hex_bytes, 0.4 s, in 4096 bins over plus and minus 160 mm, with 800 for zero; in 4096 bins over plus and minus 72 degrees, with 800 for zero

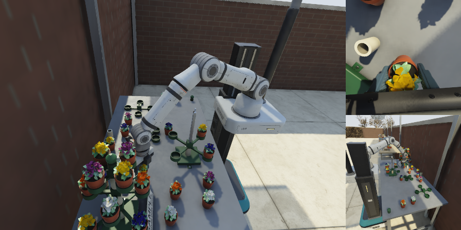R -96 699 562, 0 100 -1, 58 1 82, 55. Base. Camera 1506, 4 55 83, 100 -7 0

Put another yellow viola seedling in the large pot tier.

6CCA3D5568018028A389E800800800
